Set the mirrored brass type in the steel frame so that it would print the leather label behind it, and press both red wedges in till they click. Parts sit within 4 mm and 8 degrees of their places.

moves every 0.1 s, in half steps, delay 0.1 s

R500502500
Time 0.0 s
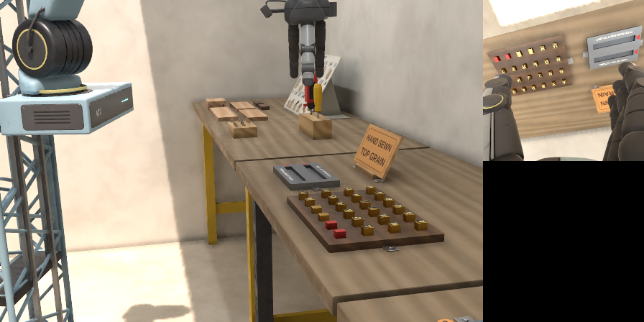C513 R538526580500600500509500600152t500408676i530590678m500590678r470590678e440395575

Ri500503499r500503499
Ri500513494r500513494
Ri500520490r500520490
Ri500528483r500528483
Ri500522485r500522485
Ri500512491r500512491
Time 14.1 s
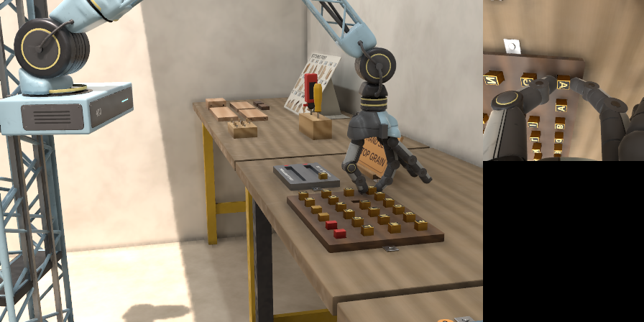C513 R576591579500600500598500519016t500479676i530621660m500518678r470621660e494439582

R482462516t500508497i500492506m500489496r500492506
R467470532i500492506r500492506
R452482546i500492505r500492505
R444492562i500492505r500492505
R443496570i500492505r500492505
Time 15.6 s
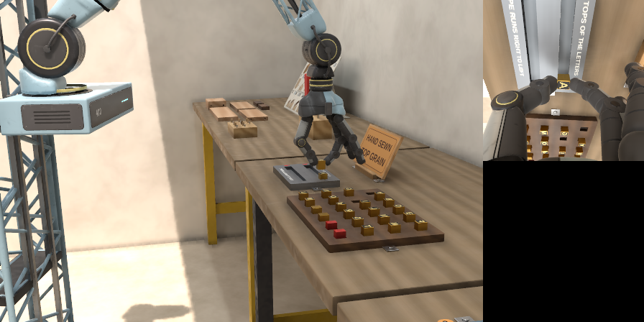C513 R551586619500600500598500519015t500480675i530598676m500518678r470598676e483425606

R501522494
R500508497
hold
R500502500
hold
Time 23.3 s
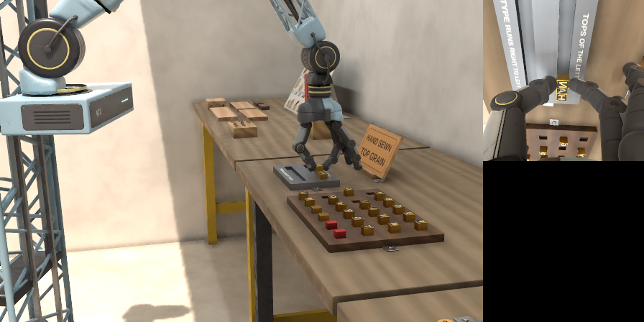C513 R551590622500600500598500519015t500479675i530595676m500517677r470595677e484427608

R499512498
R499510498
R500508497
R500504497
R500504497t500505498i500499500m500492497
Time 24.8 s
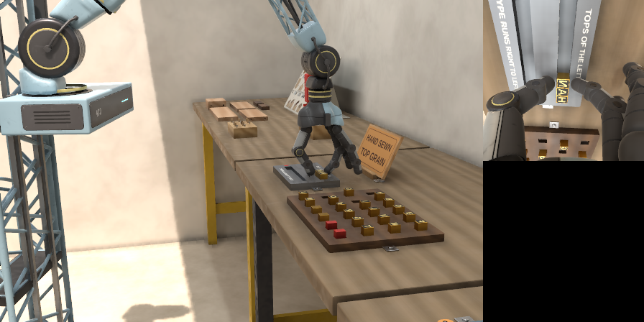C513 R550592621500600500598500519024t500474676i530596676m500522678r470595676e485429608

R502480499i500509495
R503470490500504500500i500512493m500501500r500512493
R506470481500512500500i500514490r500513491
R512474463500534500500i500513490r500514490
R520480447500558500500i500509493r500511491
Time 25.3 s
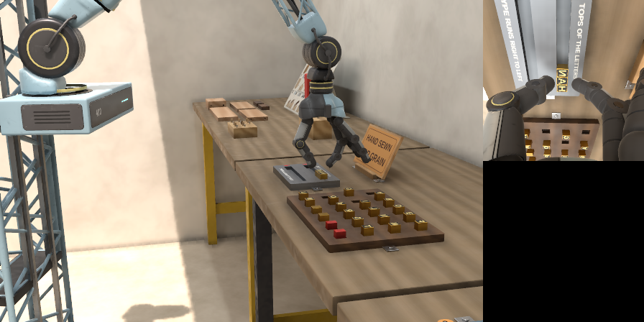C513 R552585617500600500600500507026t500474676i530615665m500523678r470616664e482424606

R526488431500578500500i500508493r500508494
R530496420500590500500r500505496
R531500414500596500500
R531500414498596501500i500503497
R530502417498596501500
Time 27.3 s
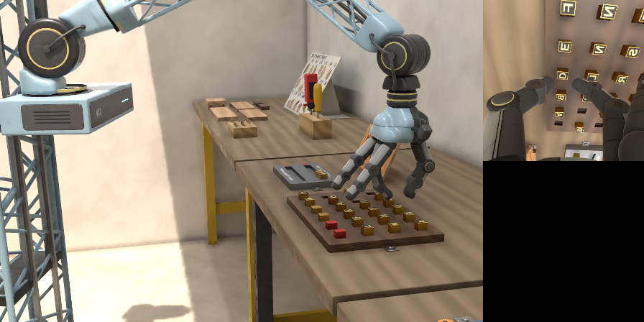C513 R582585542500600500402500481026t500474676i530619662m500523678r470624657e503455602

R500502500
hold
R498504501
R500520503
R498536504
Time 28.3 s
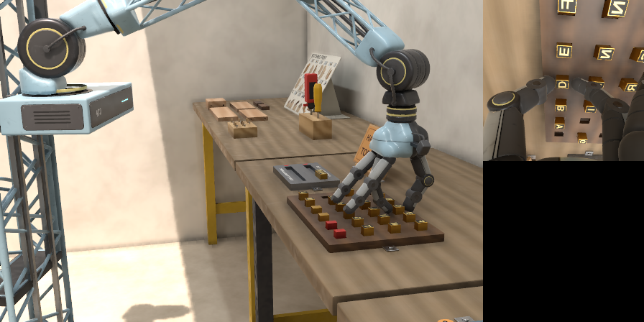C513 R582592542500600500402500481022t500476676i530619662m500521678r470624657e505460601

Rt500504500m500495500
Rt500499500m500499500
Rt500502499i500505496m500496498r500499501
R498502501t500505498i500502499m500492496r500494505
R500490500t500508498i500497503m500489496r500493506
R500476503i500492506r500492506
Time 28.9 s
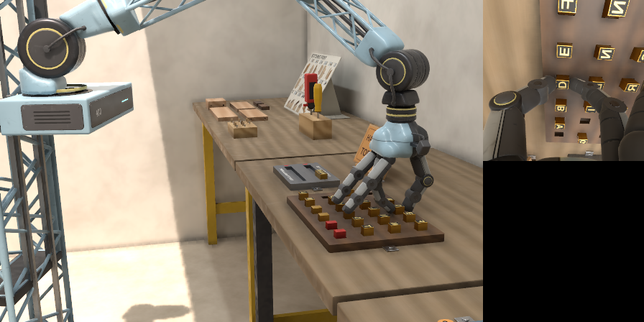C513 R581592542500600500402500481016t500478675i530620661m500517677r470620661e505459601

R497464510500496500500t500507498i500492506r500492506
R493462520498488501500i500493505r500492506
R486468538498466501500i500498502m500489496r500492505
R479478556500442500500r500492505
R475486574501422502500i500501499r500492505
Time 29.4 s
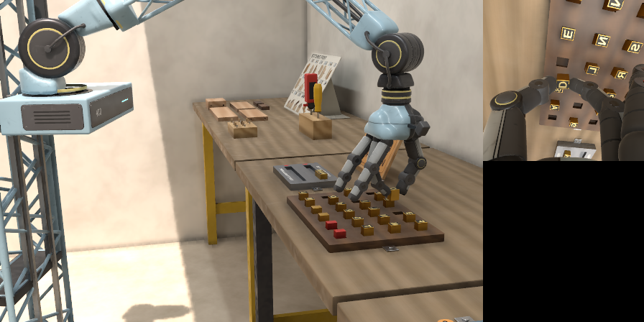C513 R579584548500600500407500464015t500478676i530608671m500517678r470609669e502452604

R469494586501410502500i500499500r500492505e468450524
R467500590501404502500i500497502r500492505
R467500590501404502500i500495503r500493503
R469500588501404502500
R469502591501404502500
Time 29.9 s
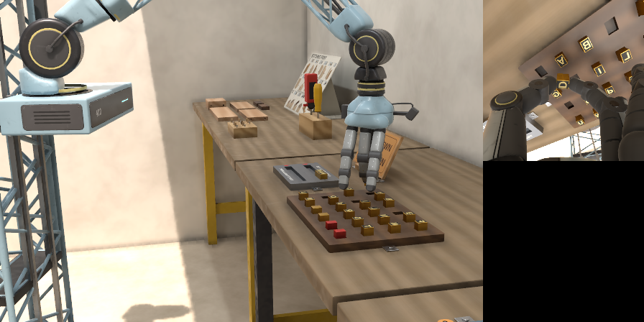C513 R571582571500600500465500406015t500478676i530605672m500517678r470597675e493439609

R469502591501404502500i500498501r500498501
R467500590503404500500
R469500588503404500500
R469500588501404502500i500498501
R467502590501404502500
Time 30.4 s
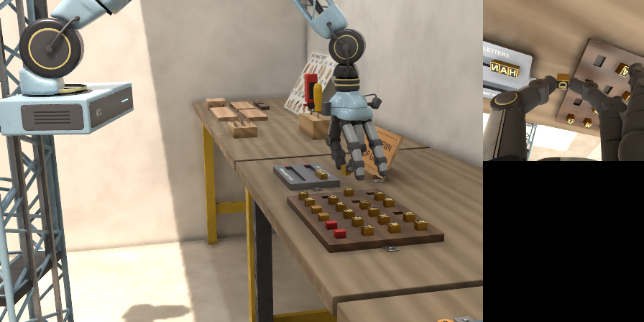C513 R561582597500600499559500419015t500478676i530602674m500517678r470595676e484428610

R467502590501404502500
R468502587501404502500
R471502587503406500500
R473504578503416500500i500498501m500490496
R476508565501430502500
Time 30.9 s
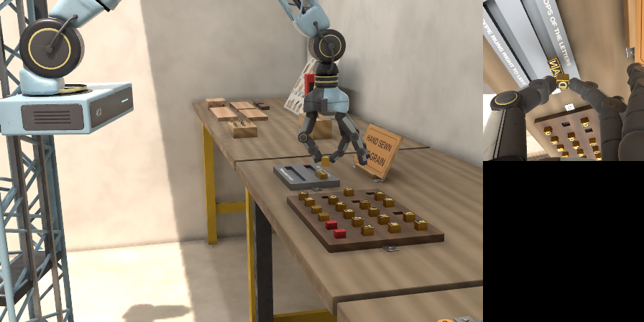C513 R553582618500600500599500485015t500478676i530601674m500517678r470595676e481424610

R483514548501450502500
R490520530501470502500
R494528509500486500500
R499532498
R499522496
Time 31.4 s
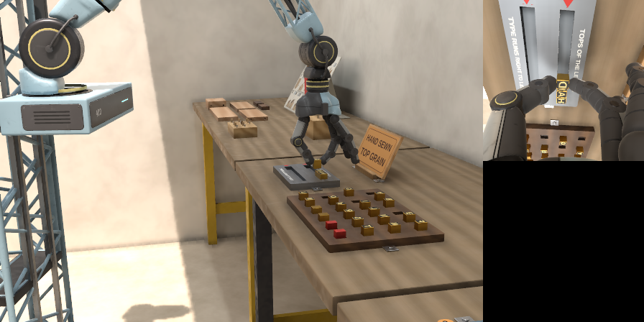C513 R549587627500600499598500519015t500478676i530599675m500517678r470595676e482425611

hold
hold
R500502500502500499500
hold
hold
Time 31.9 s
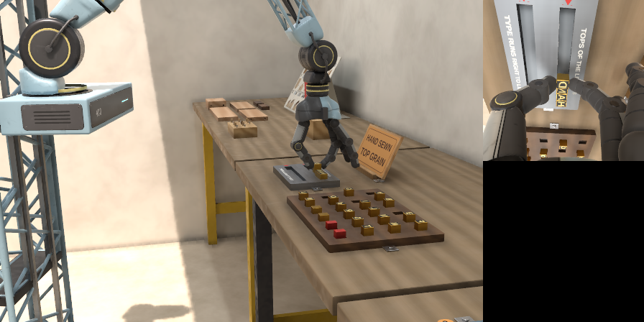C513 R550589626500600500598500519015t500478676i530599675m500517678r470595676e483427611

hold
R502504499
R500508497
R500512497
R499512498
R500508497
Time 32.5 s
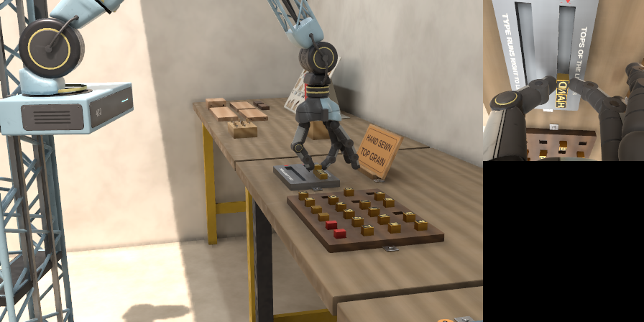C513 R550590626500600500598500519015t500478676i530599675m500517678r470595676e484427610

R500506497
R500506497
R500506497t500505498m500492497
R500504497t500502499m500497499
Rt500499500m500501500
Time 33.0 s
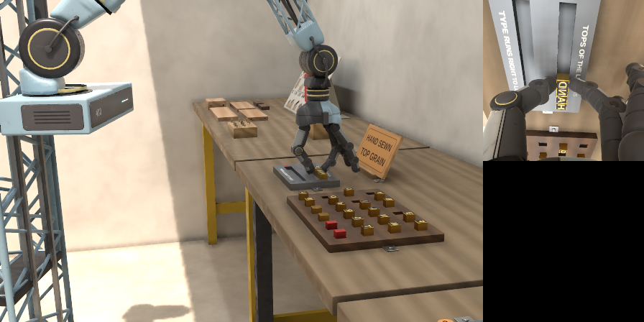C513 R550592626500600500598500519015t500478676i530599675m500517678r470595676e485428610

hold
Rt500499500m500501500
R500502500t500499500
Rt500497500m500503500
Rt500496500
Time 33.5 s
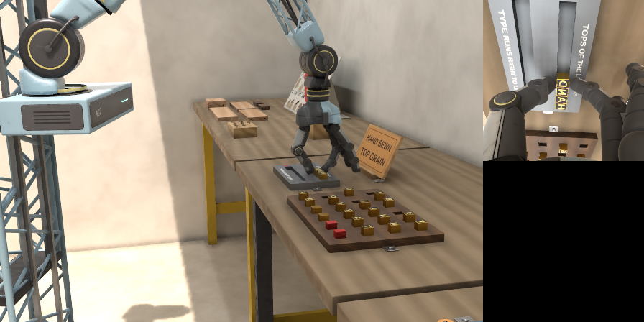C513 R550592625500600500598500519019t500477676i530599675m500519678r470595676e485428610

Rt500497500m500502500
R500500500t500499500
R500490500i500508495m500501500r500510495
R500480497i500515491m500502500r500519490
R498472487i500520487r500520489
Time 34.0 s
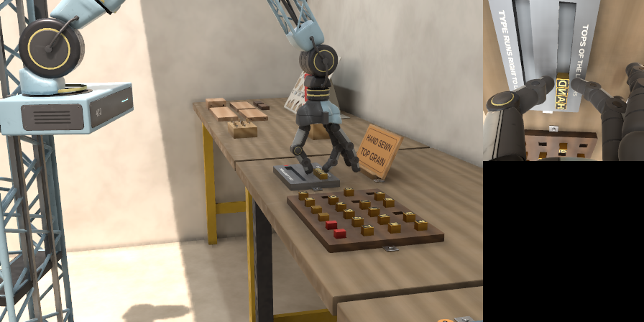C513 R550590625500600500598500519025t500474676i530603673m500522678r470600674e483427610

R494472475r500515490
R492476453i500509492
R490482433i500506494r500505496
R487490412i500505495r500505496
R484494402r500505496
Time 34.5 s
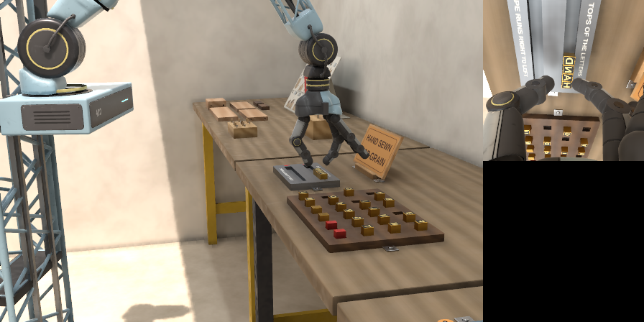C513 R548584614501600500598499519026t500474676i530622659m500523678r470618663e480422601

R482500396r500505495
R483502395r500504496
R482502393r500504496
R485500394r500503497
R485502394
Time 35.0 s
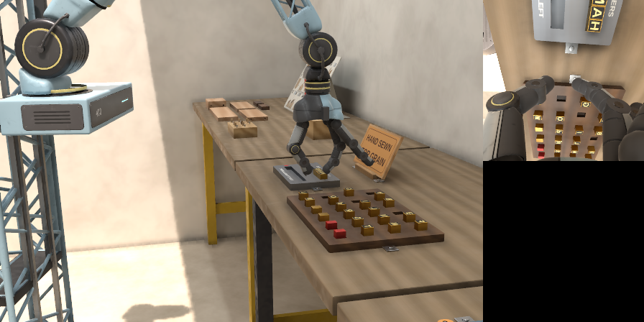C513 R544583586500600500598500519026t500474676i530624657m500523678r470620661e477420584

R483502395
R482502393r500503497
R483502395r500503497
R486506408r500503497
R488508424r500503497
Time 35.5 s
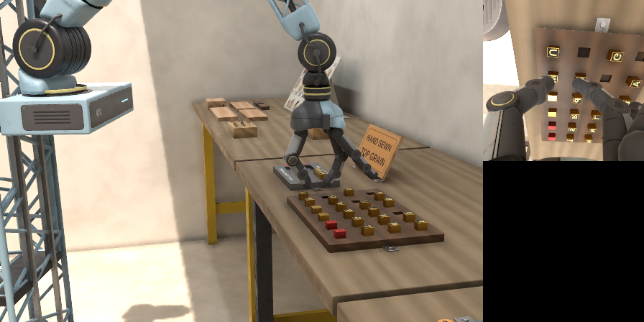C513 R541583560500600500598500519026t500474676i530624657m500523678r470618663e475420570

R492512446r500503497
R495516466r500504496
R496512485
Rr500506495
hold
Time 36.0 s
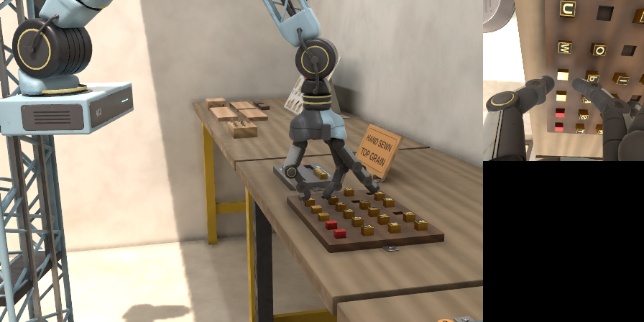C513 R539586547500600500598500519026t500474676i530624657m500523678r470615665e475422562

R500502500
R500506500r500505496
R500520500r500505496
R501534502r500505496
R501536502r500504496
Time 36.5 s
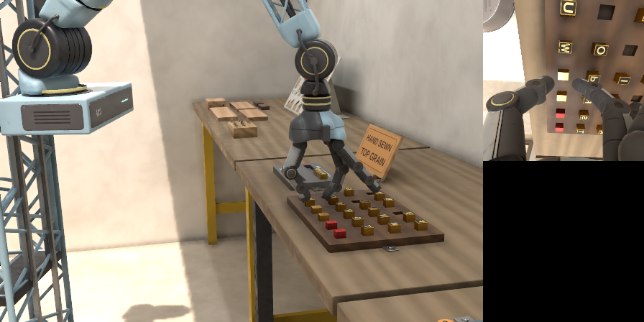C513 R539587547500600500598500519026t500474676i530624657m500523678r470620661e476423562

R500526500t500501500m500498500r500503497
R499514498500500500500t500505500m500495500
R500506500
R500504500t500505500m500495500
Rt500505500m500495500
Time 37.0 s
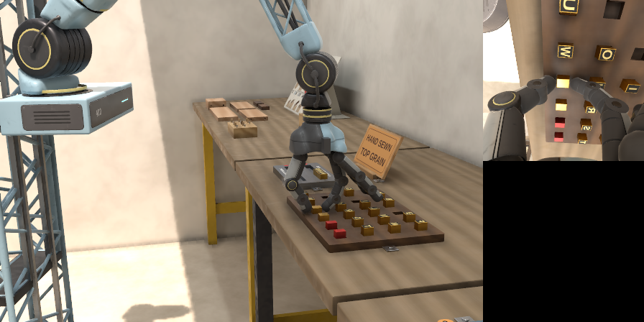C513 R539592547500600500598500519020t500477676i530624657m500520678r470624657e479426562

Rt500501500m500499500
Rt500503499i500498502m500495498r500498502
R500502500t500505498i500495504m500491497r500493506
R500490500i500492506
R500476503t500506498i500492506m500491497r500492506
R501464512i500492506r500492506
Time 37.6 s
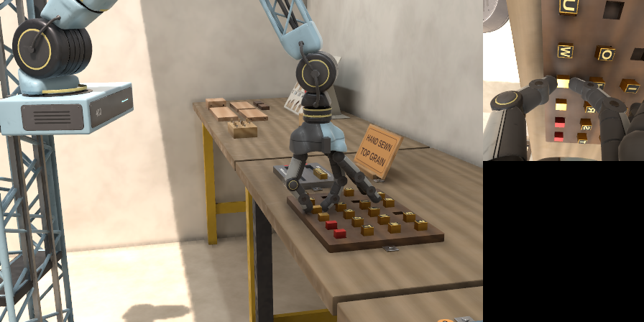C513 R539592547500600500598500519016t500478676i530620661m500517678r470619661e478426562

R502462526i500492505r500492506
R506472551i500492505r500492505
R510480573i500492505r500492505
R514490592i500494504r500492505
R517494605i500494504r500492505
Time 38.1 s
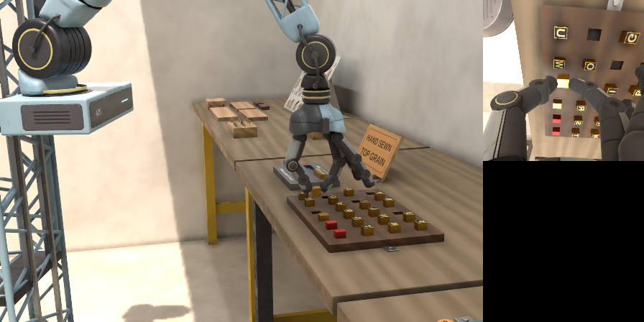C513 R540583557500600500598500519015t500479676i530608669m500517678r470608670e475420569

R515500614i500494504r500492504
R515502614i500493504r500495502
R514502612i500493504r500497501
R514502612i500494503r500496501
R515502614
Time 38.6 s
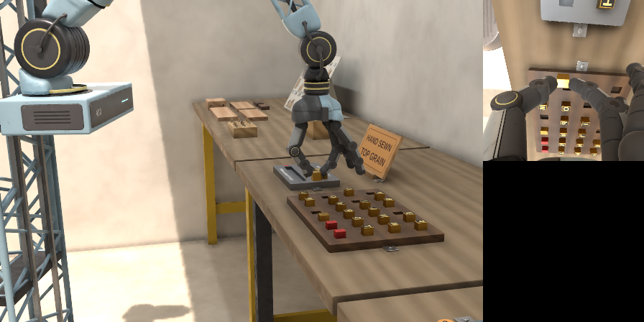C513 R544582586500600500598500519015t500479676i530598675m500517678r470598675e477419586

R517502615
R517500612
R516502611
R515506599
R510510583
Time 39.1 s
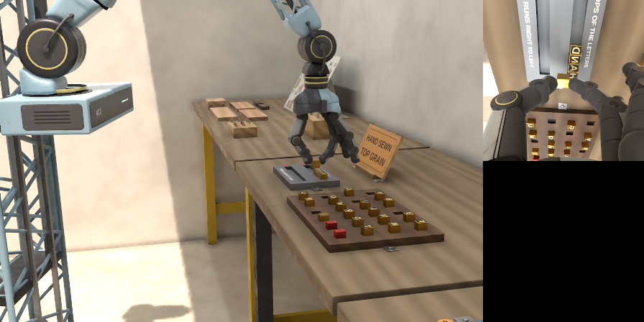C513 R548582617500600500598500519015t500479676i530595676m500517678r470594676e479421604

R508514557
R505518534
R502528513
R502532499
R501522494
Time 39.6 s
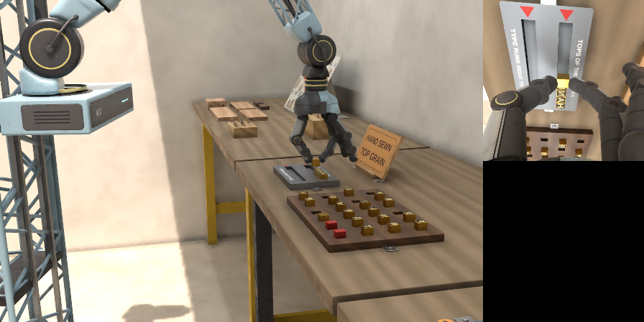C513 R549587631500600500598500519015t500479676i530595676m500517678r470594676e482426613

R500508497
hold
hold
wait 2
R497502500
R497506500
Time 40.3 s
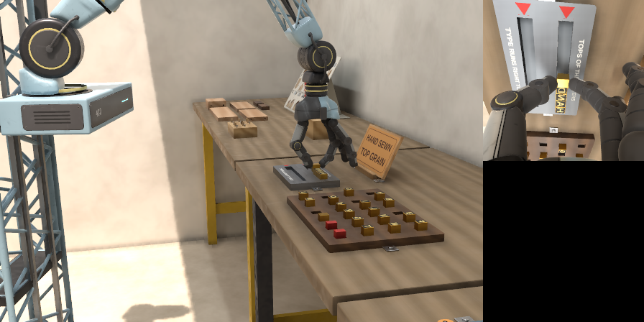C513 R549589630500600500598500519015t500479676i530595676m500517678r470594676e483427612

R497510500
R499510498
R500508497
R500506497
R500506497t500505499m500494498
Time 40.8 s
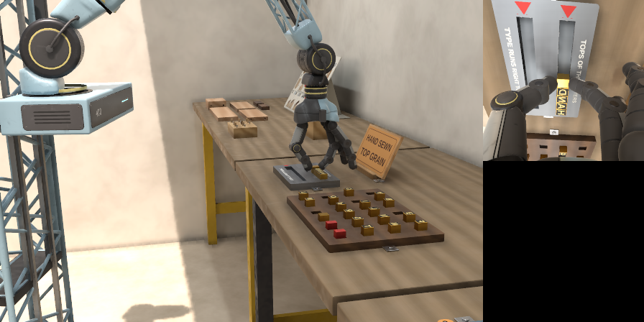C513 R549591630500600500598500519015t500479676i530595676m500517678r470594676e484428612

R500506497t500502499m500498499
Rt500499500m500501500
hold
Rt500499500
Rt500498500m500501500
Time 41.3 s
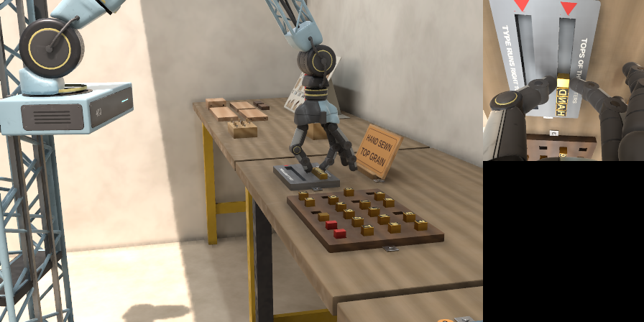C513 R549592629500600500598500519018t500478676i530595676m500519678r470594676e484428612

Rt500497500i500504498m500504500r500504498
Rt500496500
Rt500498500i500514492m500504500r500513494
R500500500i500519489r500515492
R500490500i500520488r500519488
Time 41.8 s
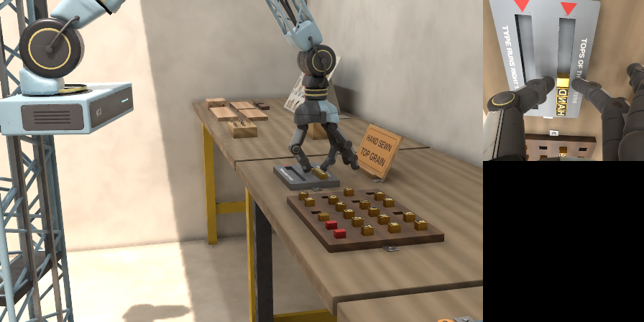C513 R549592629500600500598500519025t500474676i530603672m500523678r470603672e484428612

R499480498i500515489r500517488
R500472487i500509493r500513491
R501472474i500506495r500507494
R504476452r500503497
R504482432
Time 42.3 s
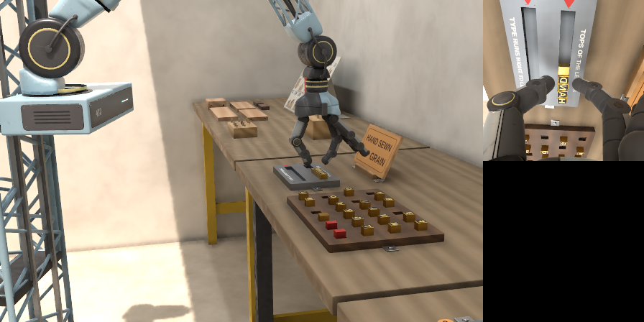C513 R549585626500600500598500519026t500474676i530624658m500524678r470623658e481425610

R504490409r500502499
R506494395
R507498390
R506500388
R505502391
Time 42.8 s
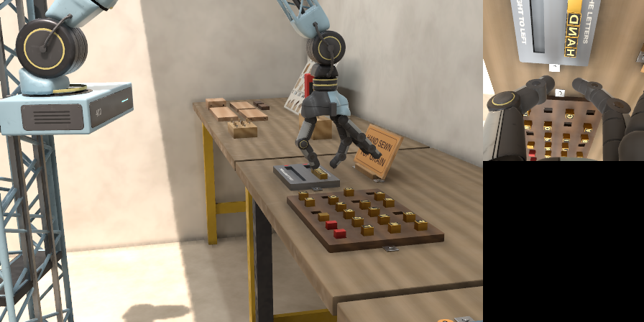C513 R551583600500600500598500519026t500474676i530624657m500524678r470625657e481422596

R507502390
R507502390
R506502388
R507502390
R505504391
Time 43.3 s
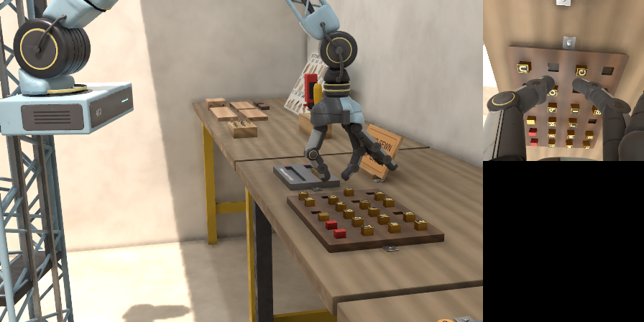C513 R554583570500600500598500519026t500474676i530624657m500524678r470625657e481424578

R505504391
R507502390
R507500390
R507504392
R506506405
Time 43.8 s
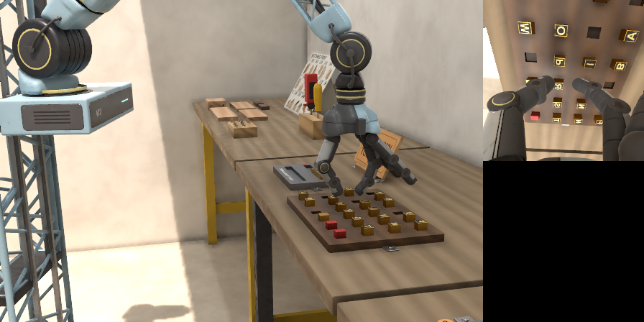C513 R556583541500600500598500519026t500474676i530624657m500524678r470625657e480428562

R506508421
R504512445
R502514463
R500512483
hold
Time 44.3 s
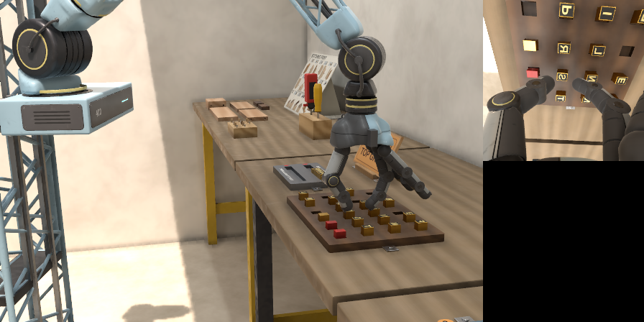C513 R557585524500600500598500519026t500474676i530624657m500524678r470625657e481433551

hold
R501500502
hold
hold
R500520500
R500538500
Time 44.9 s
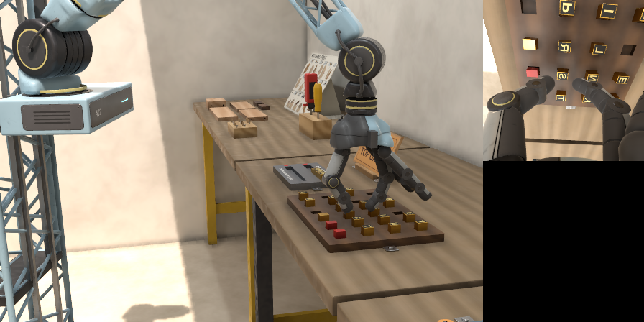C513 R557585524500600500598500519026t500474676i530624657m500524678r470625657e481434551

R500538500
R500526500t500502500m500498500
R498514501t500506500m500494500
R500508500
Rt500506500m500495500
